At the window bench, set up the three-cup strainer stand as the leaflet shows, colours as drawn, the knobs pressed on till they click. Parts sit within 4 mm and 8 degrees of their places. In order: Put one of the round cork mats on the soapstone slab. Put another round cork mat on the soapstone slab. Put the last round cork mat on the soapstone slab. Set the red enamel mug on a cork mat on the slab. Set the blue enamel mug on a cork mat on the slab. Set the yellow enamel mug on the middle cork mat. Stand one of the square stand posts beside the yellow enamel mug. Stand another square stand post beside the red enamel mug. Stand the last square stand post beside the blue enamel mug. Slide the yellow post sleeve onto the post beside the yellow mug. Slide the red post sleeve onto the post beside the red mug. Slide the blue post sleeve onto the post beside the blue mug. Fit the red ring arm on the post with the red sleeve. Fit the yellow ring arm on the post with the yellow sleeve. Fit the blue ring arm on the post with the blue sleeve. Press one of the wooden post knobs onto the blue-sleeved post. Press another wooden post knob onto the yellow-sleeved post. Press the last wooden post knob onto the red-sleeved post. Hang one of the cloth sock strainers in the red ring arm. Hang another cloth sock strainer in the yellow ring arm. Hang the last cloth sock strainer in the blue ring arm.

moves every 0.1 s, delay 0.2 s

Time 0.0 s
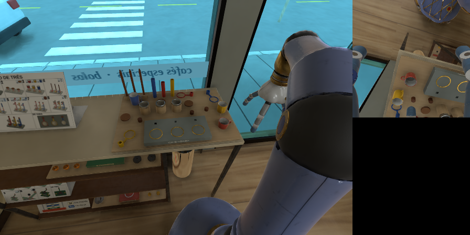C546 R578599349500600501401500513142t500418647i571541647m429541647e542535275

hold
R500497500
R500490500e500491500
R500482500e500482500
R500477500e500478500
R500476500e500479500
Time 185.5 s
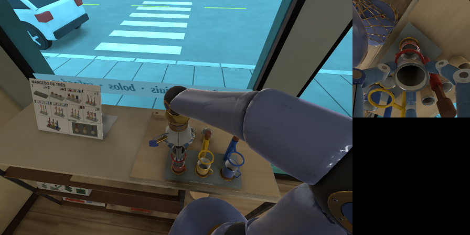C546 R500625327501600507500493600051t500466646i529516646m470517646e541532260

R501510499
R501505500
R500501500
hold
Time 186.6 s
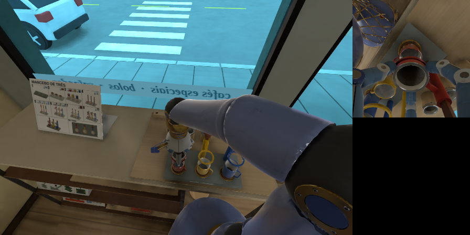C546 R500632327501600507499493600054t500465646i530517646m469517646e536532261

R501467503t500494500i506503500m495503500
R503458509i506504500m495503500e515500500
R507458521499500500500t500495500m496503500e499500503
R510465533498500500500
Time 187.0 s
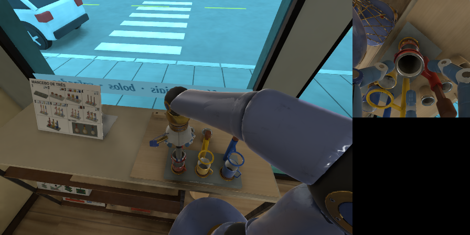C546 R500621328501600507499493600062t500461646i534519647m466519646e541532260

R513477543498500500500
R514488549498500500500
R516495552
R517499553499500500500
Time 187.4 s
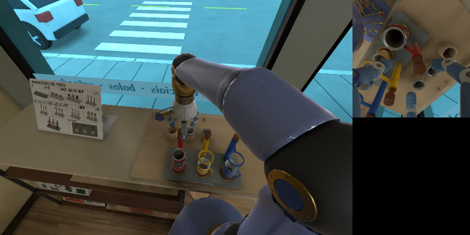C546 R506608346500600504499496600069t500457646i537522646m463521646e525534266

R517507551499500500500
R516517548499500500500
R513530540e485526542
R510541530e488523533
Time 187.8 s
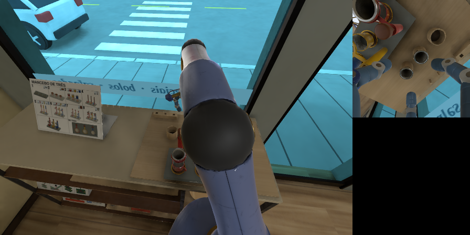C546 R512610365500600501500499600069t500457646i537522646m463521646e512541280

R506548518501500500500e491517522
R504552509e492513515
R502552503e492511511
R501547500e492511509
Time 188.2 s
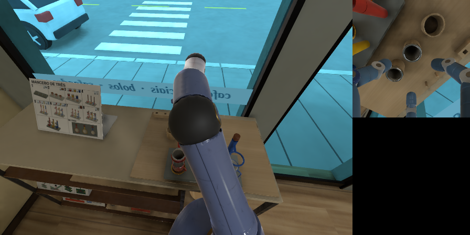C546 R515628376500600500500500600069t500457646i537522646m463521646e507551296

R500536499
R500524500
R500512500
hold
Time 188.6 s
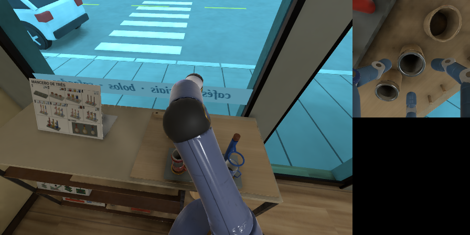C546 R515646376500600500500500600069t500457646i537522646m463521646e504556300

hold
hold
hold
R500507499
R500515499
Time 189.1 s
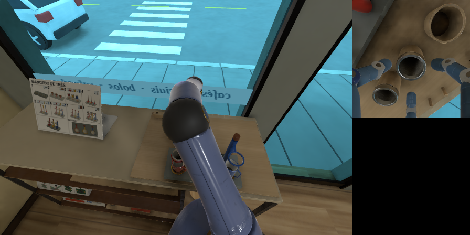C546 R515648376500600501500499600069t500457646i537522646m463521646e503557301

R500517500
R500514500
R500509500
hold
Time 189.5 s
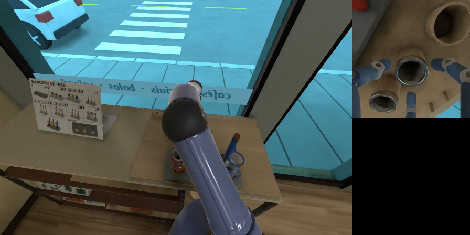C546 R515653376500600500500500600069t500457646i537522646m463521646e503558302

hold
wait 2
Rt500502500i498499500m502499500
Rt500507500i496498500m504498500
Rt500504500
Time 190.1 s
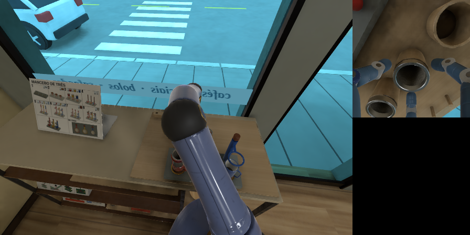C546 R515655376500600501500499600069t500457646i537522646m463521646e503559303

Rt500504500i496497500m504498500
Rt500504500i496497500m504498500
Ri496497500m504497500
Rt500501500
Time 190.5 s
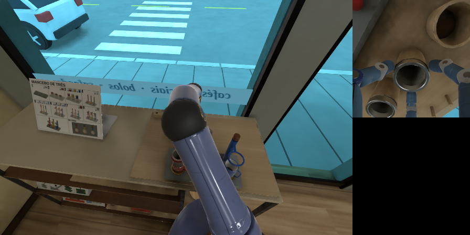C546 R515655376500600501500499600060t500463646i533519647m467519646e503559303

Rt500508498i488493496m512493496
Rt500515495i480489492m520489492
Rt500517495i479488492m520489492
R500498500t500514495i482490493m518490493
R500490500t500512496i483491494m517491494
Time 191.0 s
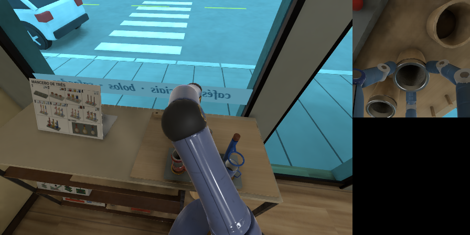C546 R515655376500600501500499600051t500466646i530516646m471516646e503559303

R500481499t500511497i485492495m515492495
R500474499t500510497m514492495
R500470500i486492496m514493496e503492493
R500464500i487493496m513493496e503492492
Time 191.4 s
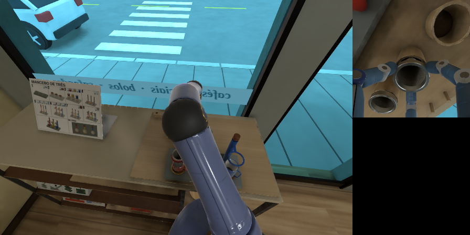C546 R515649376500600501500499600051t500467646i529516646m471516646e504556301

R500457500t500510498e506490491
R501450499t500509498e509488491
R501447496i488493496m512493496e510488490
R503448489t500508497m512494496e510485484
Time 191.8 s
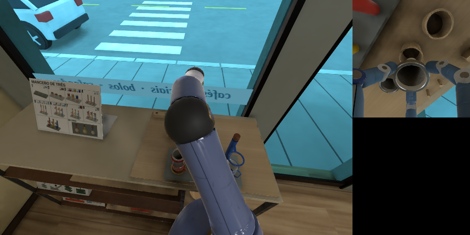C546 R515635376500600501500499600051t500467646i530517646m471517646e505553297

R504450480t500507498i489494497m511495497e512482478
R506456469500500500500i490495497m510495497e515477468
R509464460e521475458
R510473453501500500500t500508498i489494497e532474451
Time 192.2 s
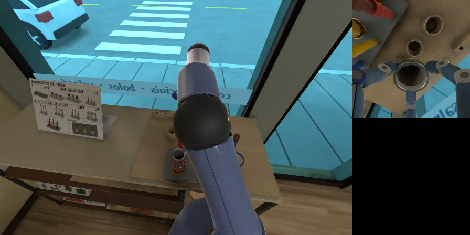C546 R516612371500600501500499600051t500466646i530516646m471517646e510546290

R511480449
R512485446
R512490447500499499500
R512500449
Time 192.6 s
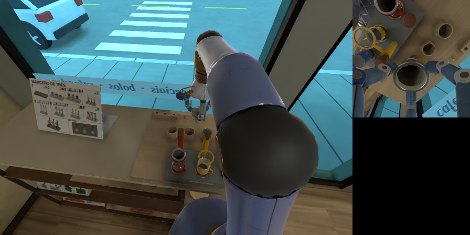C546 R521599352500600504500496600051t500466646i530517646m471517646e525535269

R511510452500500499500
R506524463500500499500
R504535475
R502533487499500500500
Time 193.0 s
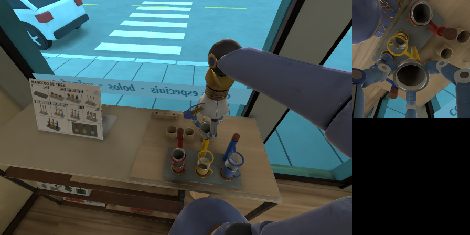C546 R526599330500600506499494600051t500466646i530517646m471517646e562535254

R501524495
R500513498
hold
hold
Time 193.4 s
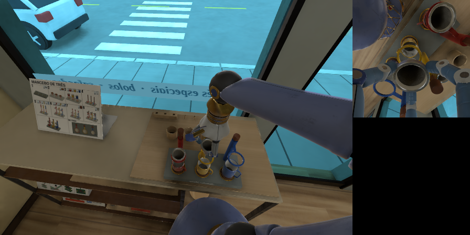C546 R527612324501600506499494600051t500466646i530517646m471517646e567536250

hold
hold
R501509500501500500500
R501520500e501500503
R501527500
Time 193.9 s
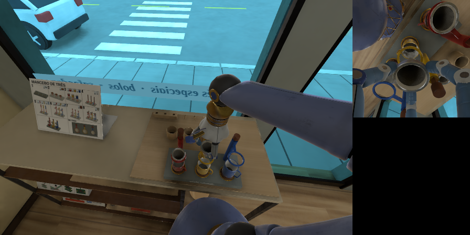C546 R527613323501600506499494600051t500466646i530517646m471517646e567536250

R500529500
R500524500
R500517500
R501508500
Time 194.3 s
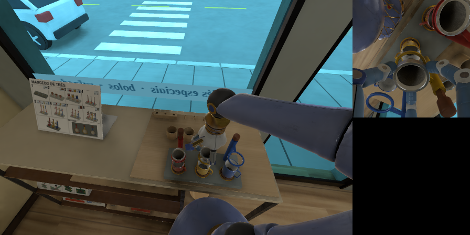C546 R527624323501600506499494600051t500466646i530517646m471517646e565536252

R500502500
hold
hold
Rt500504499i495497499m505497499
Rt500501500i499500500m501500500
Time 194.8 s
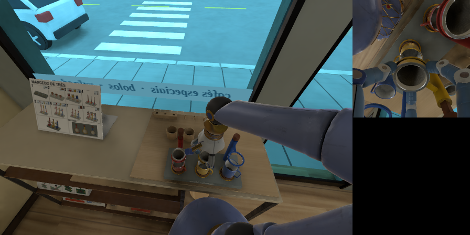C546 R527629324501600507499493600052t500466646i530517646m471517646e563535253

Rt500499500i501500500m499500500
R500498500t500498500i501501500m499501500
R500490500t500498500i502501500m498501500
R500479500t500497500i502501500m498501500
R501467503t500494500i505503500m494503500e512504496
R502459509t500494500i505503500e507502499
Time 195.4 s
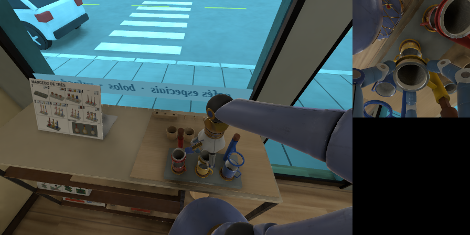C546 R527626324501600507499493600057t500464646i532518647m469518646e563535253

R505460522499500500500e491497508
R508468534498500500500e474492516
R509482540498500500500i501501500m499501500
R510493540498500500500
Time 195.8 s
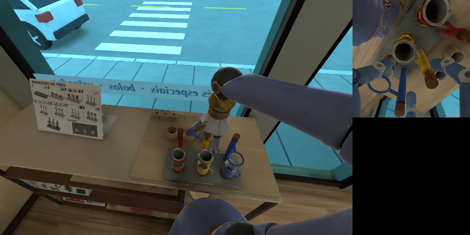C546 R529609330500600506499494600068t500458646i537521647m464521646e565536253

R510497539
R508497538
R508499538
R511506540500500500500
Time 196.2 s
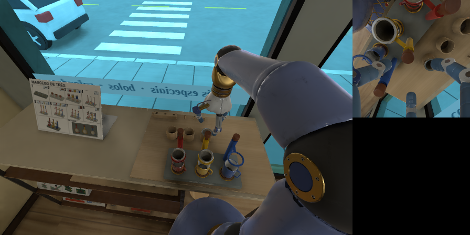C546 R533606346500600503499497600069t500458646i537521647m463521646e537532263

R513514544
R510526543499500500500
R508538535e488525543
R507545523e490521530
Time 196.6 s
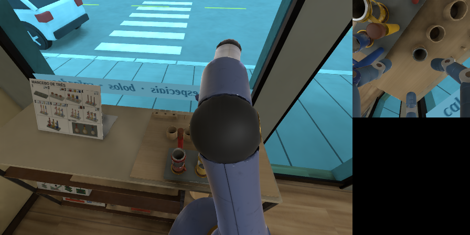C546 R537610364500600501499499600069t500458646i537521647m463521646e516541283

R504549512
R501551505
R500550501
R500542500
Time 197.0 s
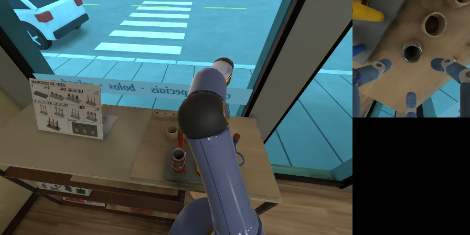C546 R539630373500600500499500600069t500457646i537521647m463521646e511551298

R500530499e494509508
R500519499
R500508500
hold
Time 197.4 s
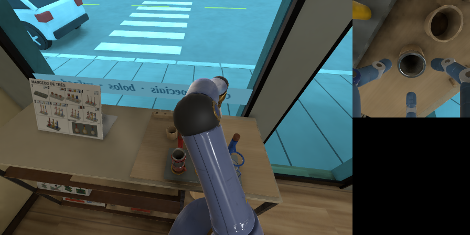C546 R539647373500600500499500600069t500457646i537521647m463521646e509556303

hold
hold
hold
R499507500
R498515500
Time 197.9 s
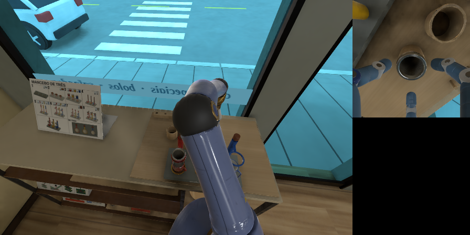C546 R539648373500600501499499600069t500457646i537521647m463521646e509556303

R499517500
R500515499
R501509499
hold
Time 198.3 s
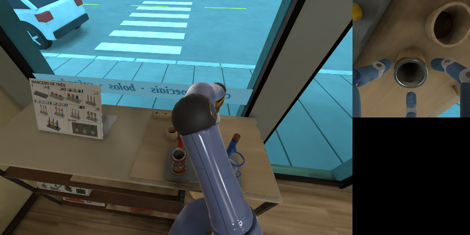C546 R539654373500600501499499600069t500457646i537521647m463521646e508558305

R500500500
hold
Rt500502500i497499500m502499500
Rt500504500i496498500m504498500
Rt500504500i496498500
Rt500504500i496497500m504498500
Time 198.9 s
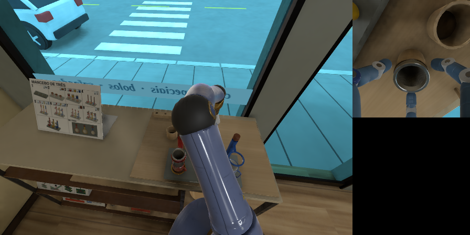C546 R539655373500600501499499600069t500458646i537521647m463521646e508558306

Rt500504500i496497500m504498500
Rt500504500i496497500m504498500
Rt500502500i496498499
Rt500509498i487493496m512493497
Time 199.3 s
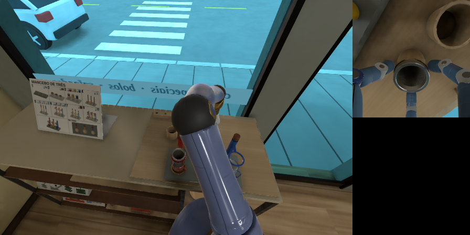C546 R539655373500600501499499600058t500463646i532518647m468519646e508558306

R500498500t500515495i480489492m519489492
R500490500i482490493m518489493
R500481500t500511496i485492494m516492494
R500475500499500500500t500510497i486493495m514493495
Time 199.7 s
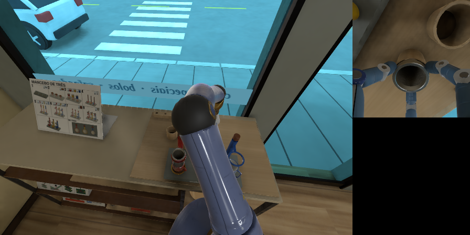C546 R539655373500600501499499600051t500466646i529516646m470517646e508558306

R500470500t500509498i487493496m513493496
R500463500e501491490
R500457499t500509498
R500452498i488494496m512494496
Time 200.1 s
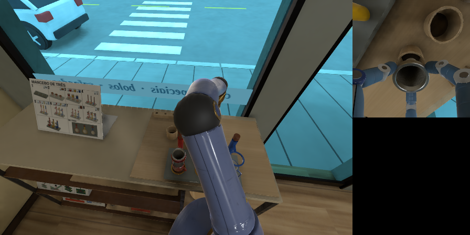C546 R539645373500600500499500600051t500466646i529516646m471517646e509555302

R502447496t500508498
R503447489i489495497m511495497
R505450481500500500500t500507498i490495497m510495497e509483476
R509457470501500500500e511480467
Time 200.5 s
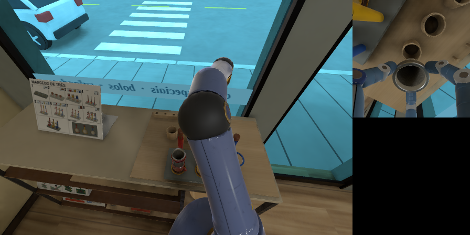C546 R539624372500600501499499600051t500466646i529516646m471517646e512549296

R511465461
R513474454500500500500
R514481451500500500500
R512489457
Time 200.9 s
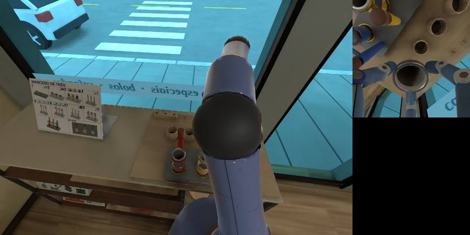C546 R542605360500600503499497600052t500466646i529516646m470517646e518540281

R510495466e599496462
R509497471e581507473
R509494467500500499500e555511471
R510496458e545514464
